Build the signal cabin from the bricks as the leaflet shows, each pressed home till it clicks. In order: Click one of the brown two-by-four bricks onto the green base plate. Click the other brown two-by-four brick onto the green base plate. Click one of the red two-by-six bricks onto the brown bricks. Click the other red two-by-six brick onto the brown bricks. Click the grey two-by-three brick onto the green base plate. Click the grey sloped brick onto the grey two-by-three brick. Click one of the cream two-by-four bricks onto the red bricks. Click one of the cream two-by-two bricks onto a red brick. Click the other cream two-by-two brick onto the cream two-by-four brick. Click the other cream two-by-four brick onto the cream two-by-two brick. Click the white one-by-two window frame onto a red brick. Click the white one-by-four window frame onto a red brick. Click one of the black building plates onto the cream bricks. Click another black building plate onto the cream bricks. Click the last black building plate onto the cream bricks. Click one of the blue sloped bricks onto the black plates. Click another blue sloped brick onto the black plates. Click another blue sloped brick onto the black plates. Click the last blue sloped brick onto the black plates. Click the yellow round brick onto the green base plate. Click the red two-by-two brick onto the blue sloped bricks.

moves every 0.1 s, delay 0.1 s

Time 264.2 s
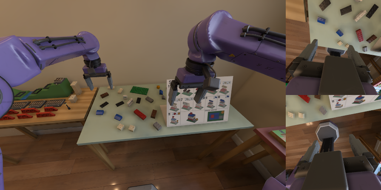C541 R542565316500600500599500512094e611533274 L446579356499600500599501511094e437521273

hold
R500498500 L500498500
R500494500e500495500 L500495500e500495500
R500488500e500488500 L500489500e500488500
R500482500e500481500 L500482500e500481500
R500475499e500475500 L500475499e500476500
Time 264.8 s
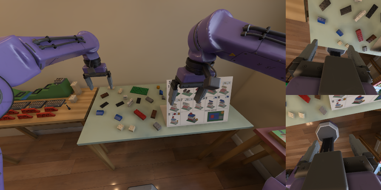C541 R542565316500600500599500512094e611532273 L446579356499600500599501511094e437520273

R500469499e499471499 L500469500e500473500
R500466500e498469499 L500465500e500471500
R500466500e498468499 L500465500e500471500
R500470500e499470500 L500469500e500471500
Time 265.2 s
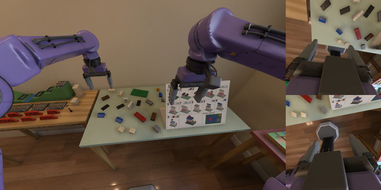C541 R542564316500600500599500512094e611532273 L446578356499600500599501511094e437521273

R500471500e500471500 L500471500e500471500
R500471500e500471500 L500472500e500471500
R500470500e500471500 L500471500e500471500
R500471500e500471500 L500472500e500471500
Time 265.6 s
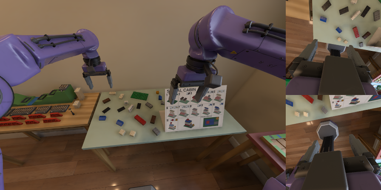C541 R542564316500600500599500512094e611532273 L446577356499600500599501511094e437521273

R500471500e500471500 L500471499e500471500
R500473500e500472500 L500472499e500471500
R500472500e500472500 L500472500e500471500
R500472499e500471500 L500471500e500471500
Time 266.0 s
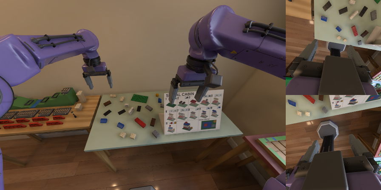C541 R542563316500600500599500512094e611532273 L446577356499600500599501511094e437521273

R500471499e500471500 L500471500e500471500
R500470500e500471500 L500470500e500471500
R500470500e500471500 L500471500e500471500
R500471500e500471501 L500471500e500471500
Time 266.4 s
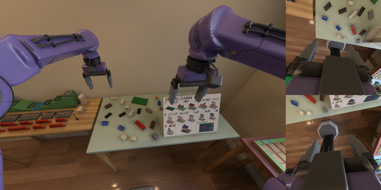C541 R542564316500600500599500512094e611532273 L446577356499600500599501511094e437521273

R500471500e500471500 L500471500e500471500
R500472500e500471500 L500472500e500471500
R500474500e501472501 L500474500e500471500
R500479500e502475502 L500479500e500472500
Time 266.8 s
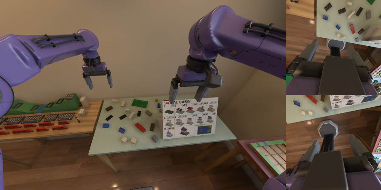C541 R542564316500600500599500512094e611532273 L446577356499600500599501511094e437521273

R500486500e502483502 L500485500e500479500
L500492500
R500496500
hold
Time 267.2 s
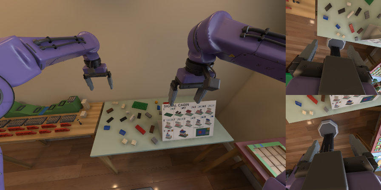C541 R542566316500600500599500512094e611533274 L446579356499600500599501511094e437521273

hold
hold
hold
B500500498
B500500489
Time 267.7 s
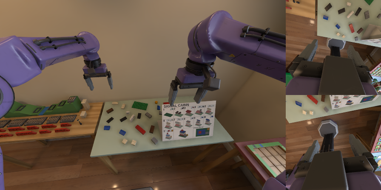C541 R542565316500600500599500512094e611533274 L446579356499600500599501511094e437521273

B500500473
B500500457
R503500499 L503499500 B500500444
L504499500 B500500435
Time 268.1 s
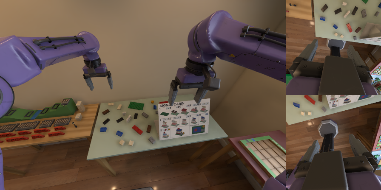C541 R542565316500600500599500512094e612533274 L446579356500600500599500511094e438521273

B500500428
B500500426
B500500427
B500500432
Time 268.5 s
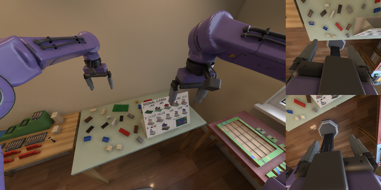C541 R542565316500600500599500512094e611533273 L446579356499600500599501511094e437521273

B500500441
B500500453
B500500467
B500500483
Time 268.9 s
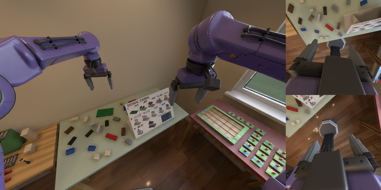C541 R542565316499600500599501512094e611533273 L446579356499600500599501511094e437521273

L497500499 B504500495
R497500500 B514500499
B528500497
B541500495
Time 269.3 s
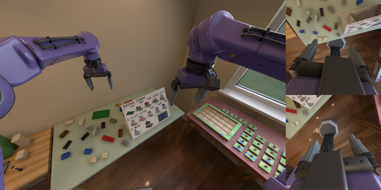C541 R542565316500600500599500512094e611533275 L446579357499600500599501511094e437521275

B552500493
B559500492
B563499491
B563499492
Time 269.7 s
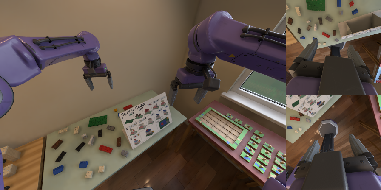C541 R542566316500600500599500512094e611533273 L446579356499600500599501511094e437521273

B560500493
B554500495
R500499499 B545500494
B533500495
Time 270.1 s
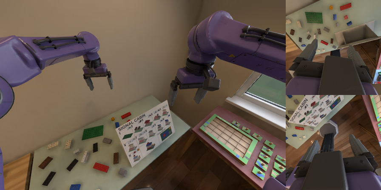C541 R542566316500600499599500512094e611533273 L446579356499600500599501511094e437521272

L500498496 B518500497
hold
hold
hold
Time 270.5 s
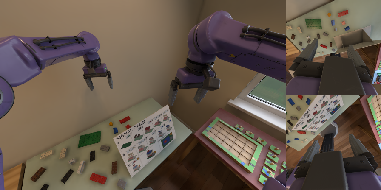C541 R542566315500600499599500512094e611533272 L446580356499600499599501511094e437521271

hold
hold
hold
hold
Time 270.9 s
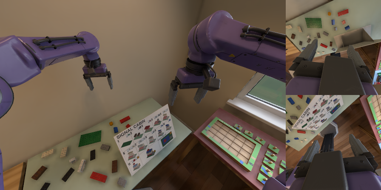C541 R542565316500600500599500512094e611533274 L446579356499600500599501511094e437521273

hold
hold
hold
hold
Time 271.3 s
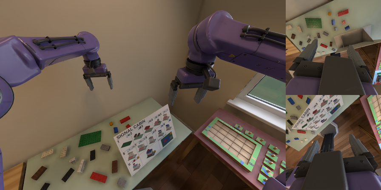C541 R542565316500600500599500512094e611533274 L446579356499600500599501511094e437521273

hold
hold
L493506493500499500487
L485515487500498499500
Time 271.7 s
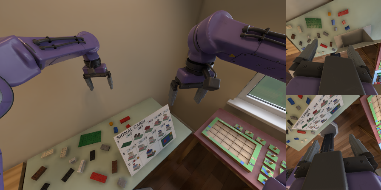C541 R542565316500600500599500512094e611533273 L446579356499600500599501511094e437521273

L472527478500495499500
L461536471500491500500
L452545464500486500500
L446551460500482500500
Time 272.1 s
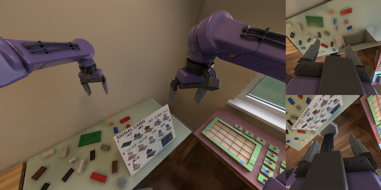C541 R542565316500600500599500512094e611533274 L441584352500600500599500514081e433518268

L443555457500480500500
L442557457500478500500
L441558458500477500500
L441558459500476500500
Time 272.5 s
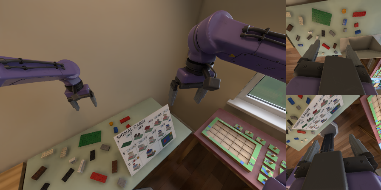C541 R542565316500600500599500512094e611533274 L425600340500600500595500532081e427515261

L441558460500476500500
L441558460499476501500
L441558459499475501500
L441558459499475501500
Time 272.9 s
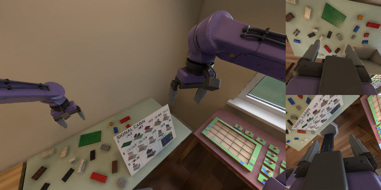C541 R542565316500600500599500512094e611533274 L404621326501600500582499558081e420516260

L440558459500475501500
L440558459500476501500
L439558458500476501500e460528506
L439557458500477501500
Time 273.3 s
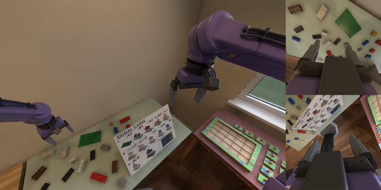C541 R542565316500600500599500512094e611533274 L386639314500600500563500577081e411522263

L439557458500478501500
L439557458500479501500
L440557458500482501500
L440556458500484501500
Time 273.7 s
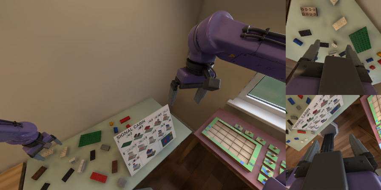C541 R542565316500600500599500512094e611533274 L367657301500600500543500590081e397533264

L443553460
L448549464
L458541470
L468531478
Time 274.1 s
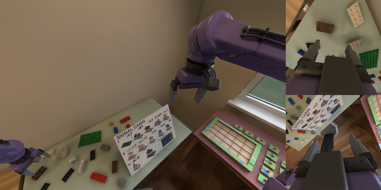C541 R542565316500600500599500512094e611533274 L349674288500600500530500595081e384548261

L480519486
hold
L496503498
hold
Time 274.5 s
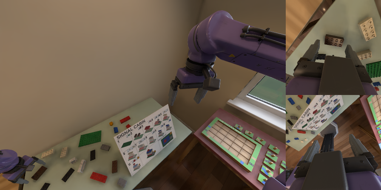C541 R542565316500600500599500512094e612533274 L341682283500600500530500595081e379556257

hold
hold
L500509502
L501518503500501500500
L501523503
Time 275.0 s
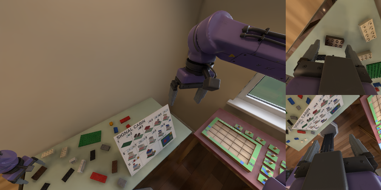C541 R542565316500600500599500512094e611533274 L341683283500600500530500595081e378557257

L500522502
L500515501
L500508500501501500500
hold
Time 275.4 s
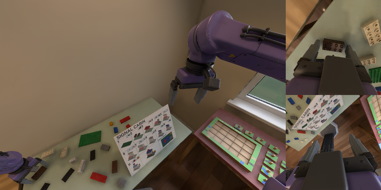C541 R542565316500600500599500512094e611533273 L341689283500600500531500595081e378563259

hold
L500500500500500500500
hold
L500500500
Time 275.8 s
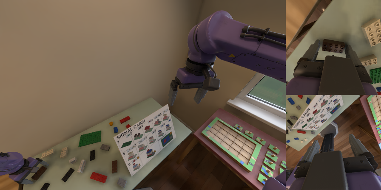C541 R542565316500600500599500512094e611533274 L341690283500600500532500595081e377563258

L500500500500500500460
L500499500500500500460
L500499500500500500460
L500500500500500500490
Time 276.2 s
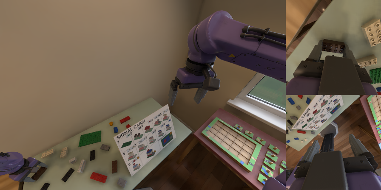C541 R542565316500600500599500512094e611533274 L341690283500600500531500595062e377564258

L501499500500500500490
L503492503500500500490
L508484508
L520477520500496500500
L533474532500491500500
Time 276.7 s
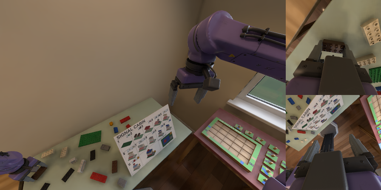C541 R542565316500600500599500512094e612533274 L342688284500600500531500595062e378562259

L545473544500484500500
L553475553500479500500
L556482560500476499500
L557491564500474499500
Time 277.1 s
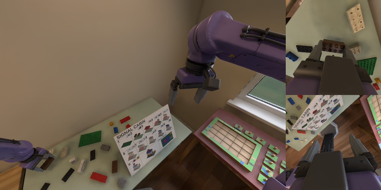C541 R542565316500600500599500512094e611533274 L353680296499600501518500598062e386553268

L555503567500473499500
L554512567500474499500
L550518564500477500500
L546519557500481500500
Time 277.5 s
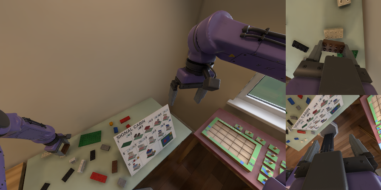C541 R542565316500600500599500512094e611533274 L370679316500600500490500599062e401554283

L537516546501487500500
L529513535
L518508522
hold
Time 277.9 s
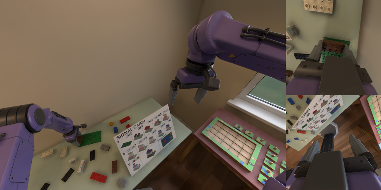C541 R542566316500600500599500512094e611533273 L383684332500600500473500596062e412562292

hold
hold
hold
L502502500
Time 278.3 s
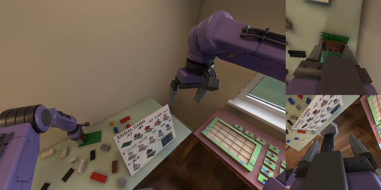C541 R542565316500600500599500512094e611533274 L385686335500600501473499596062e414564293

L503505501500501500500
L503507501
L502507501
hold
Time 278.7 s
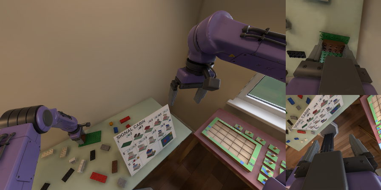C541 R542565316500600500599500512094e611533274 L386687335500600500473500596062e414565293

L500503500
L500501500
hold
hold
L500504500
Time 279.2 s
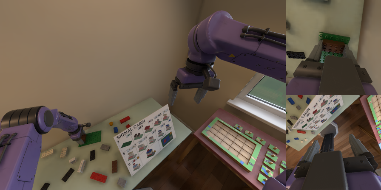C541 R542566316500600500599500512094e611533274 L386688335500600500473499596062e414566293

L500508500
L500512500
L500516500
L500516500
L500513500499500499500
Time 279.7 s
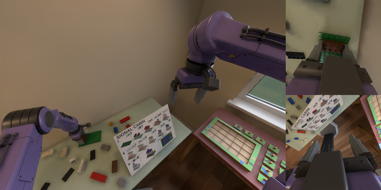C541 R542566316499600500599501512094e611533275 L385689336499600501473499596062e413567294

L500509500
L500505500
L500503500
L500502500
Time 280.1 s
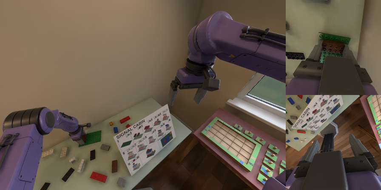C541 R542566316499600500599501512094e611533275 L385689336499600501473499596062e413567294

L500501500
hold
hold
hold
L500501500500500499511
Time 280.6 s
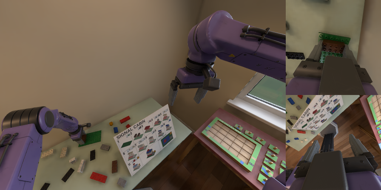C541 R542565316500600500599500512094e611533274 L386689335500600500473499596062e414566294

hold
hold
hold
L500494499
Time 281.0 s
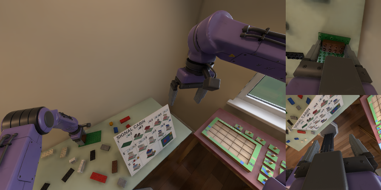C541 R542565316500600500599500512094e611533274 L386689335500600500473500596073e414567293

L501484499
L507472495500495500500
L519462487499487500500
L523464483499484500500
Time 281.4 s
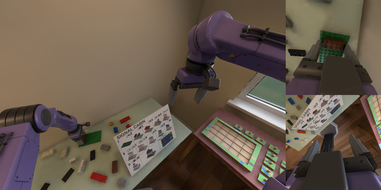C541 R542565316500600500599500512094e611533273 L387684335501600501471500596073e414563293

L518474485499487501500
hold
L502496497500497500500
hold
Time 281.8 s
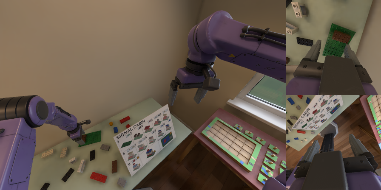C541 R542565316500600500599500512094e611533274 L392676331500600500459500591073e419552292

L499500500
hold
hold
L520490485500487500466
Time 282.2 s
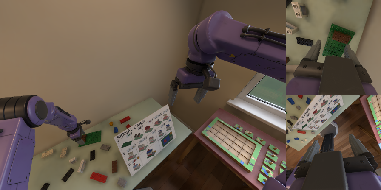C541 R542565316500600500599500512094e611533274 L392676331500600500459500591073e419552291

L539481470500474500500
L555479457500462500500
L561482450499457500500
L562490448499455500500
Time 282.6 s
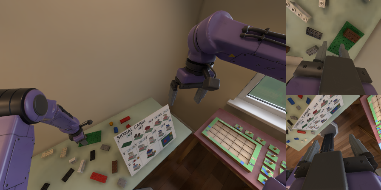C541 R542565316500600500599500512094e612533273 L404671322500600501436500577039e426544290

L562497448499455500500
L562504450499455500500
L564509452499455500500
L567515454499455500500
